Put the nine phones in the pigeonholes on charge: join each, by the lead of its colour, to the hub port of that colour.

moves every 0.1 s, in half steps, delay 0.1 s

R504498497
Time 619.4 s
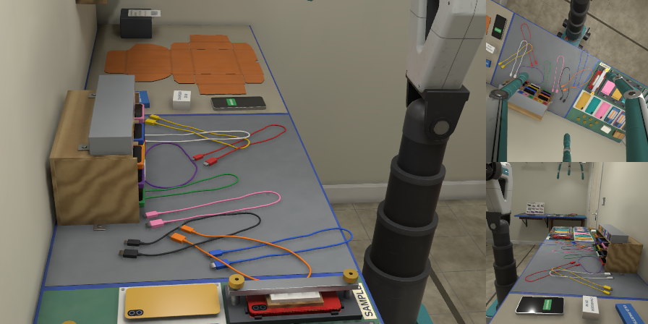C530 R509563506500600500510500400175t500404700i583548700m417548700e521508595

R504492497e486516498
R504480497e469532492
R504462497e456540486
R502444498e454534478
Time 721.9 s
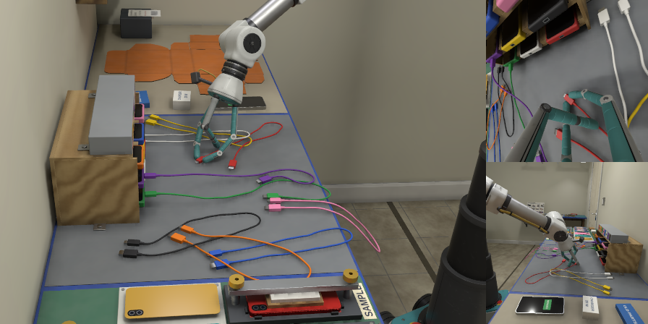C530 R484682568468582452546557568037t500553655i511502699m489503699e565581656

Rm516501495
hold
hold
hold
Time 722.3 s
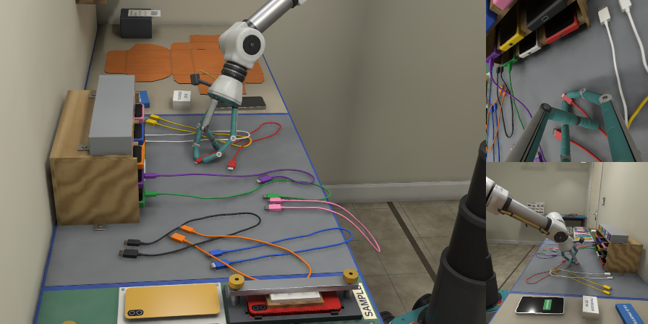C530 R484683567468582452546557568036t500553655i510500698m490501697e565582656

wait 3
R504498499
hold
hold
R502492500500502500500
R502486500500504500500
R500476498502510500500
R497466496500516500500
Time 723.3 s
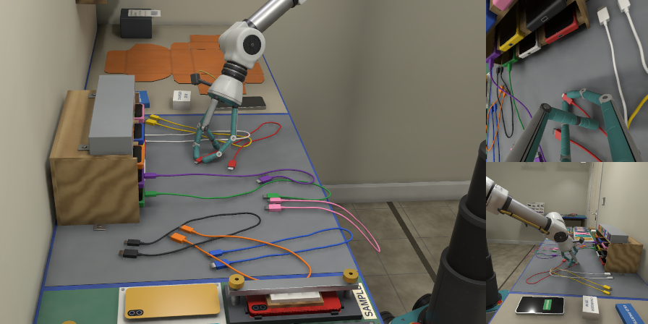C530 R484682568468582452546557567036t500553655i510500698m490502697e565581656

R493464495500528500500
R489466494500538498500
R485472494500546498500
R481478495499550496500
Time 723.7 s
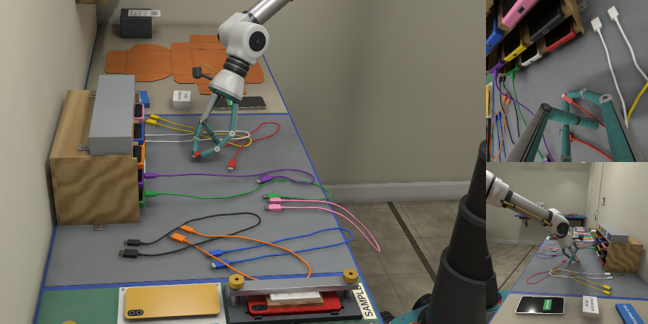C530 R482678568463582456554557562036t500553655i510500698m490503697e564578657

R479482495500550498500
R475484494500552498500
R473486494500552498500
R473488492500552498500
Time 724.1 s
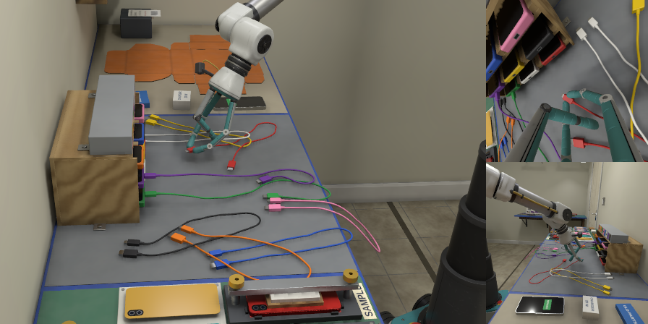C530 R478675568454583468570556544036t500553655i510500698m490503697e562578654

R467490495500554498500
R463490493500552498500
R454494493500550498500
R446496492500544498500
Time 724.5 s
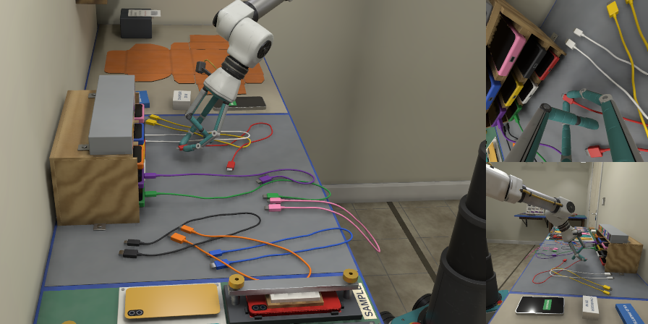C530 R472674568448583481580555523036t500553655i510500698m490504697e559583648

R444500492500534498500
R448500491500522500500
R459502494502512500500
R467502495502506500500
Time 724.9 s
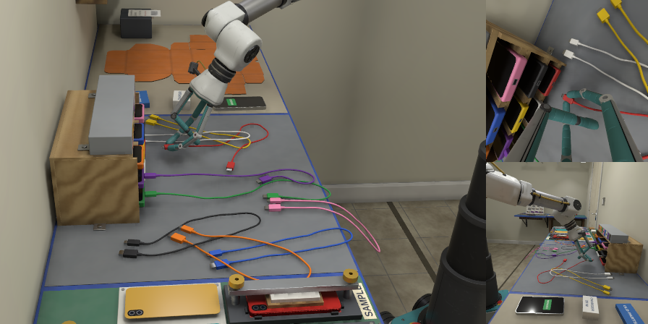C530 R464675567447584490583554509036t500553655i510500698m490504697e556586642

R477500495500504500500
R483500496
R492498497500502502500
hold
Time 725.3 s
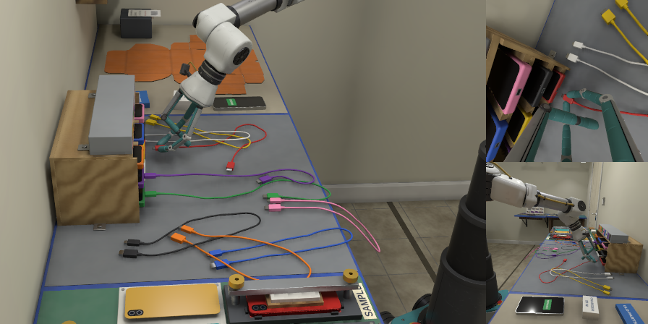C530 R459676567447584492584554507036t500553655i510500698m490504697e554587638

hold
hold
R502496500
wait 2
R500496502490512497500
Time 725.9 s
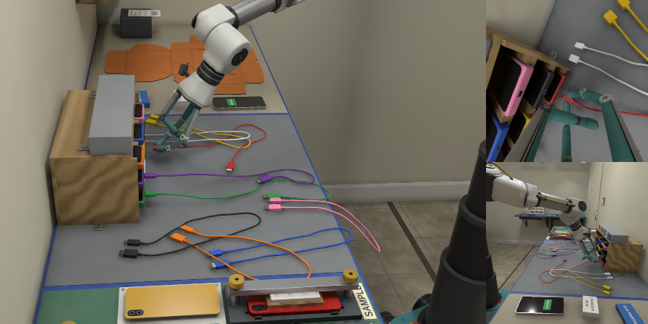C530 R459675567446584492584555507036t500553655i510500698m490504697e554588638

R496496503483522494500
R494496503481522495500
R494496501
R496498499
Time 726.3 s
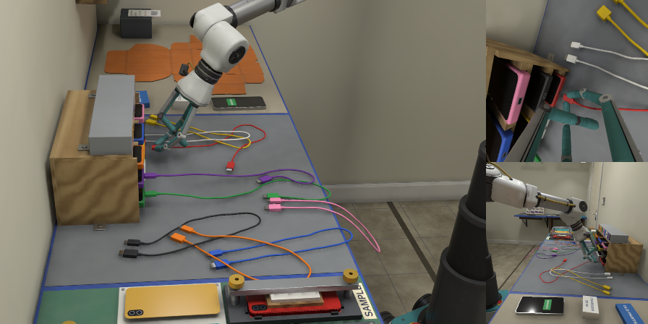C530 R458675567447584490585553495036t500553655i510500698m490504697e555588638

R496496499
R496496499
R496496499
R496496499
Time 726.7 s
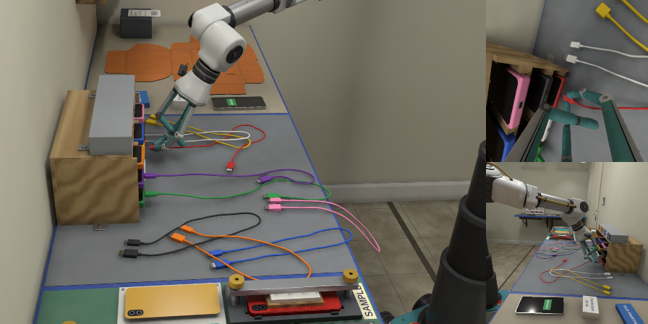C530 R457675567447584490585552493036t500553655i510500698m490504697e555588637

R495496497
R493496497
R493496497
R492494497
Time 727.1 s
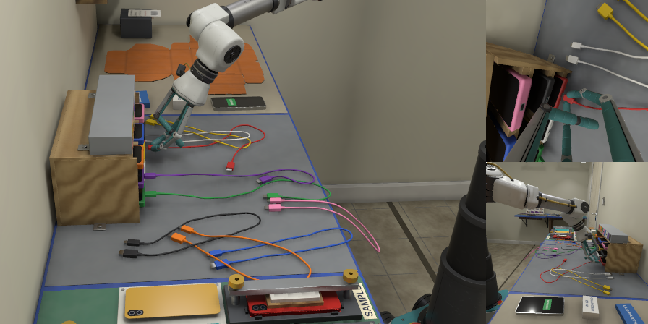C530 R456675567447584490585552493036t500553655i511500698m491505697e554589637

R492494497
hold
hold
hold
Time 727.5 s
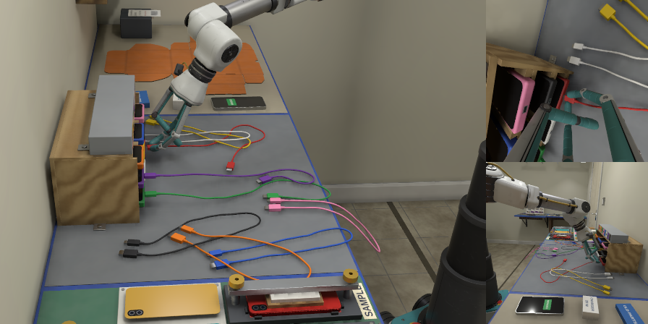C530 R455675567447584490585552493037t500553655i511501698m492508697e554589636

hold
R503496493
R505494491
hold
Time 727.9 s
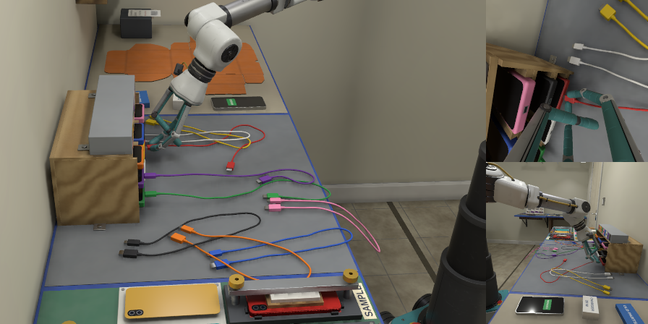C530 R455675567447584490585552493037t500553655i511501698m492508697e554589636

hold
hold
hold
hold
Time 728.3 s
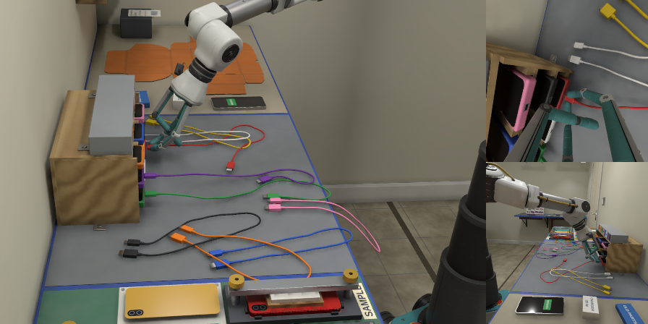C530 R455675567447584490585552493037t500553655i511501698m492507697e554589636

hold
hold
R501498496
hold
R497498494
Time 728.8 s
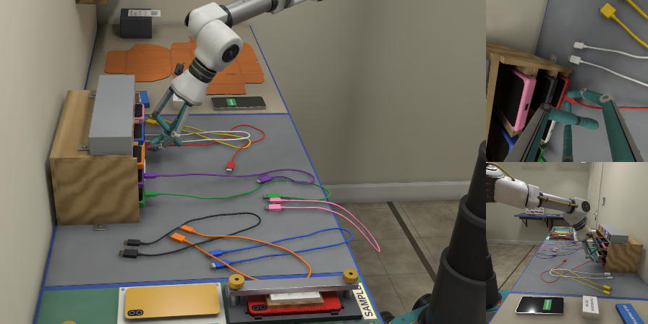C530 R455675567447584490585552493037t500553655i511501698m492507697e554589636

R495496495
R493496495
R491494495
R491496493
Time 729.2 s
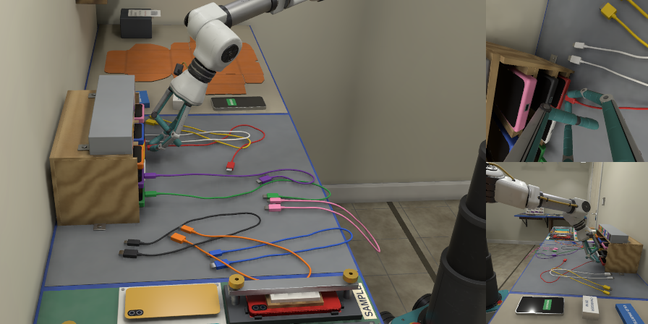C530 R454675567447584490585552493038t500553655i512502698m492508697e553589635

R489496494
R489496494
R487498496
R487498496
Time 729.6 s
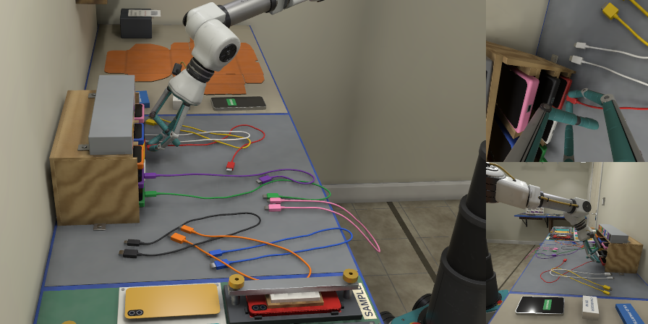C530 R454675566447585490585552493039t500553655i513503699m493510697e553589634

R487498496
hold
R491496493
hold
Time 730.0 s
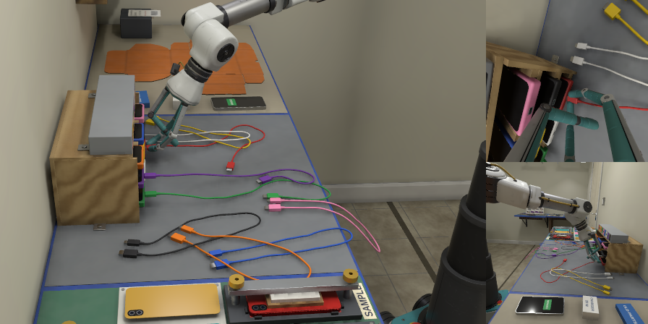C530 R453675566448585490585552493040t500553655i513503699m495512697e553589633

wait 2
R497498494
R501498494
R505498495
R507498495
